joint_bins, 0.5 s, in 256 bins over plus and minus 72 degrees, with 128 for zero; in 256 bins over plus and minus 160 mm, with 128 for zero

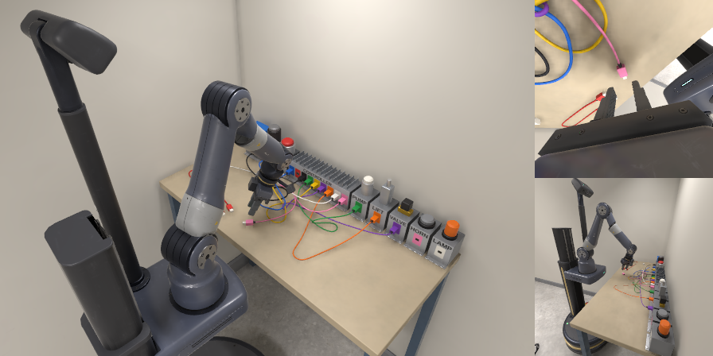R joints -13 35 101 21 62 -142, 371 145 71, -34 25 -91, -61 -79 1, 32. Torso joints 517. Base. Camera -222 -645 939, 52 61 -60, 75 -66 -3

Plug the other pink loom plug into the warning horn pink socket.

126 137 130 132 117 124 74 128 128 128 128
